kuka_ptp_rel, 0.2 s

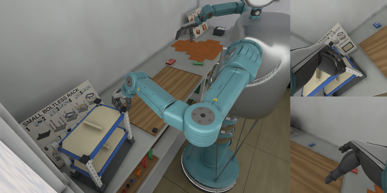R joints 57 91 -54 133 69 -50 67, 412 -301 354, 8 39 -92, 99 -15 2, 96, tips 15 -12 123, 21 106 124, 4 106 125. L joints 34 80 -32 112 63 -60 33, 462 418 288, -1 -2 -100, -100 -2 1, 22, tips 15 -28 125, 21 -65 125, 4 -64 125. Torso joints 406. Base. Camera 77 848 835, 39 -65 -65, -88 -47 -6

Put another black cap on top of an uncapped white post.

L: GRIP(50.4)
L: SET_thumb({thumb_x 0.6, thumb_y 34.9, thumb_z 3.1})
L: SET_index({index_x -0.6, index_y -20.7, index_z 1.5})
L: SET_middle({middle_x -0.3, middle_y -19.9, middle_z 1.5})
